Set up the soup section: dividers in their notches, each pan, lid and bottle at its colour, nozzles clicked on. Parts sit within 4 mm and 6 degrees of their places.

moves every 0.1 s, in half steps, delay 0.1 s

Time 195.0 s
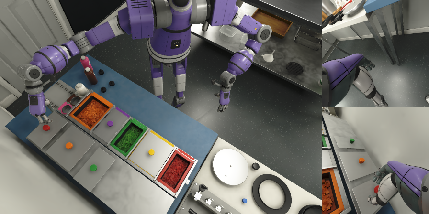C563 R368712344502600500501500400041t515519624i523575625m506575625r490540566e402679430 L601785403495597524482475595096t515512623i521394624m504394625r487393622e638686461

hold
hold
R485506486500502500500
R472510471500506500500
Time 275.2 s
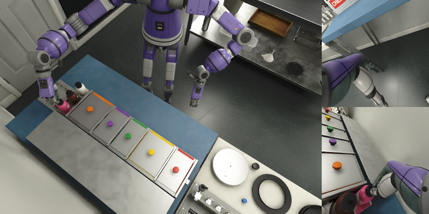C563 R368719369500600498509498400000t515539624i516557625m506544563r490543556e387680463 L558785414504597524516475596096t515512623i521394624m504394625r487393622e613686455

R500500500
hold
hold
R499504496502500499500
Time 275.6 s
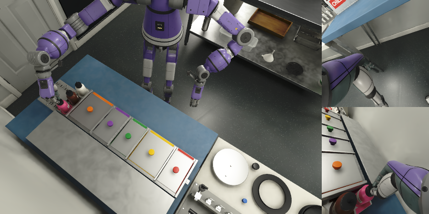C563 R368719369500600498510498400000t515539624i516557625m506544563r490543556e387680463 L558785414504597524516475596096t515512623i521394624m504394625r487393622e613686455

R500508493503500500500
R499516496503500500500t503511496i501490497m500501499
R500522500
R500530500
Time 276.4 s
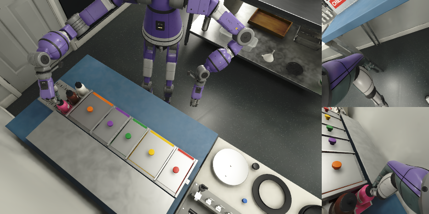C563 R368720369500600499509499400000t516538623i517556624m506545562r490543556e388680461 L559785414504597524516475596096t515512623i521394624m504394625r487393622e613686455

R499504498
R499492498
R499480498
R500480500
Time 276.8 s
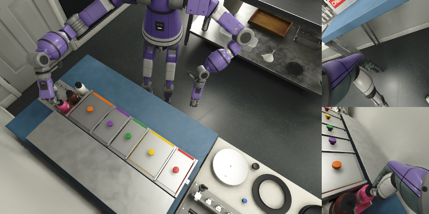C563 R368718368500600500509500400000t515538623i517556624m506545562r490543556e388680461 L558785414504597524516475596096t515512623i521394624m504394625r487393622e613686455

hold
hold
hold
hold
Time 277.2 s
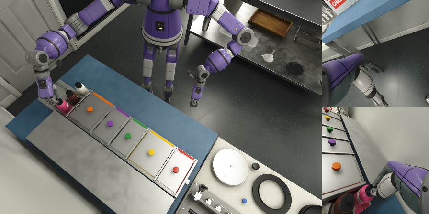C563 R368717368500600500509500400000t515538623i517556624m506545562r490543556e388679461 L558785414504597524516475596096t515512623i521394624m504394625r487393622e613686455

hold
hold
R500506500
R500512500
R500514500
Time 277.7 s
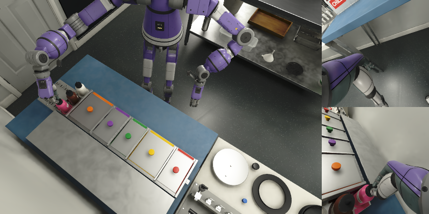C563 R368718369500600500509500400000t515538623i517556624m506545562r490543556e388680461 L558785414504597524516475596096t515512623i521394624m504394625r487393622e613686455

R500510500t501509498i501492498
Rt500503499i500497499
Rt500499500i500500499
Rt500499500i500501500
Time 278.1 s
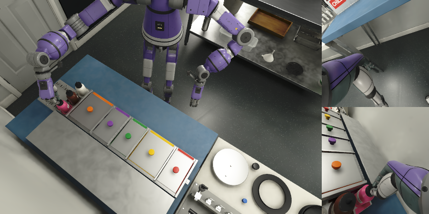C563 R368719369500600500509500400000t515536624i516557624m506545562r490543556e388680461 L559785414504597524516475596096t515512623i521394624m504394625r487393622e613686455

Rt500498500i500502500
Rt500498500i500503500
Rt500497500i500503500
Rt500497500i500501500
R500502500
Rt500498499
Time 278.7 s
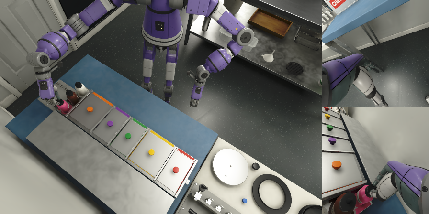C563 R368720369500600500509500400005t515533624i516560625m506545562r490543556e388680461 L558785414504597524516475596096t515512623i521394624m504394625r487393622e613686455

R500498500
R501480502t500499500
R506456508t500496501i499505501m500500502r500498504
R520436528t500490501i499511501m500499507r500499505
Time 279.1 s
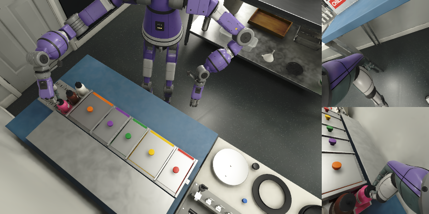C563 R368715369500600500510500400008t515530624i516561625m506545563r490542557e387679462 L558785414504597524516475596096t515512623i521394624m504394625r487393622e613686455

R533432550t500489501i499512501m500499505r500499505
R544440569m500499507r500499506e461478577
R551450582i500504500m500500506r500499505
R556456585
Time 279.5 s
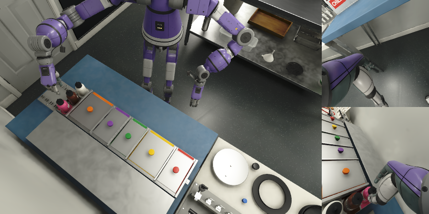C563 R377702382499600499509499400023t515520624i515573626m507543572r490540564e380675477 L558785414504597524516475596096t515512623i521394624m504394625r487393622e613686455

R556456585
R555458584r500500501
R550464577m500500501
R540486555
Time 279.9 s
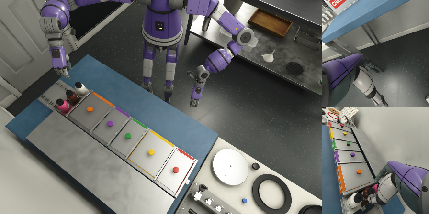C563 R388694399499600499509499400025t515519624i515574626m507544574r490540566e374659496 L558785414504597524516475596096t515512623i521394624m504394625r487393622e613686455

R526508533e497398534
R512512513
hold
hold
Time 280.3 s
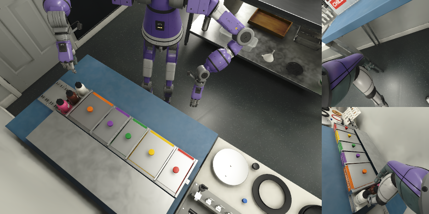C563 R392695404500600500509500400025t515519624i515574626m507544574r490540566e374645501 L559785414504597525516475596096t515512623i521394624m504394625r487393622e612685455

hold
hold
hold
hold
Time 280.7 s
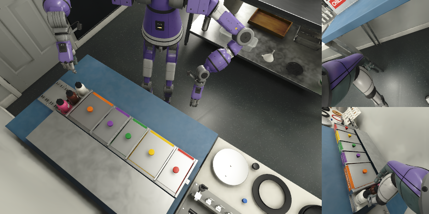C563 R392695404500600500509500400025t515519624i515574626m507544574r490540566e374645501 L558785414504597524516475596096t515512623i521394624m504394625r487393622e612685455

hold
hold
hold
hold
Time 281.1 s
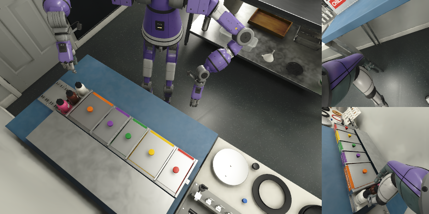C563 R392695404500600500509500400025t515519624i515574626m507544574r490540566e374645501 L558785414504597524516475596096t515512623i521394624m504394625r487393622e612685455

hold
hold
hold
hold
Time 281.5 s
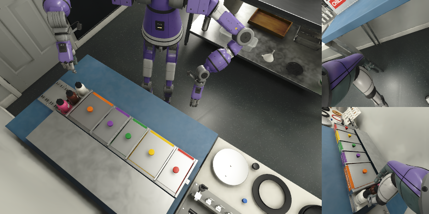C563 R392695404500600500509500400025t515519624i515574626m507544574r490540566e374645501 L558785414504597524516475596096t515512623i521394624m504394625r487393622e612685455

done
